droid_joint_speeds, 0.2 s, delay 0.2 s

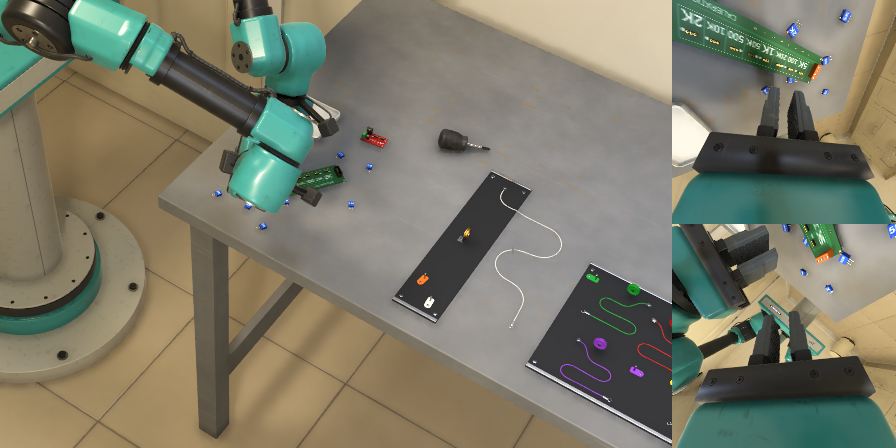R joints -8 61 60 23 93 -16, 669 -71 119, -56 56 -60, 15 -65 -74, 15. L joints -17 51 93 -2 33 -2, 658 24 57, 3 -34 -94, -35 -89 31, 14. Camera 1380 -1098 1416, -30 58 -75, 84 53 7

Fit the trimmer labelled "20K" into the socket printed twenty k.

[0.00, 0.00, 0.00, 0.00, 0.00, 0.00, 0.84, -0.01, 0.03, 0.11, -0.21, -0.21, -1.27, 0.85]
